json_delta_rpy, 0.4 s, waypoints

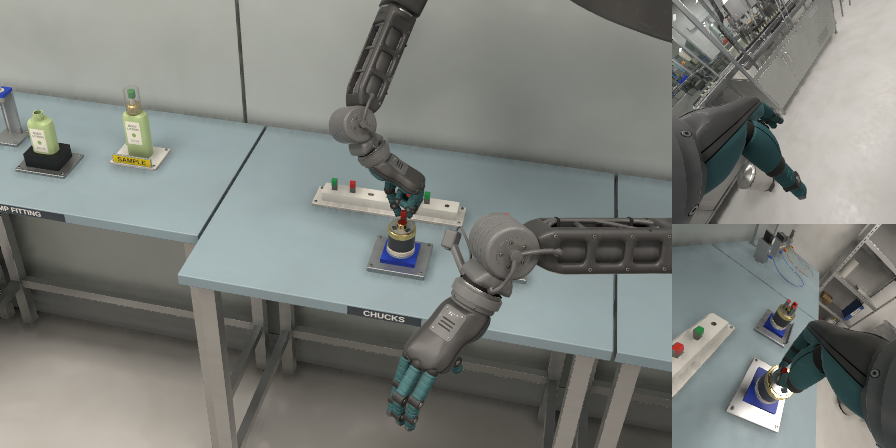R 167 -357 114, -1 1 -100, -51 86 1, 1, tips 15 36 124, 16 57 125, 7 45 62, -10 43 55. L 599 95 292, 0 0 -100, -100 0 0, 96, tips 15 12 123, 21 -106 124, 4 -106 125, -13 -107 122. Base. Camera 1210 593 1171, -53 -59 -61, -74 67 0

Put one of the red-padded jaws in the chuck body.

{"right": {"position": {"x": 0.0, "y": -0.1, "z": 0.0}, "rotation": {"roll": -0.2, "pitch": -0.1, "yaw": 0.0}, "grip": 0.02, "thumb": {"thumb_x": 0.1, "thumb_y": -2.3, "thumb_z": 0.0}, "index": {"index_x": -0.1, "index_y": 2.2, "index_z": 0.0}, "middle": {"middle_x": 0.0, "middle_y": 0.0, "middle_z": -0.1}, "ring": {"ring_x": 0.0, "ring_y": -0.4, "ring_z": 0.2}}}
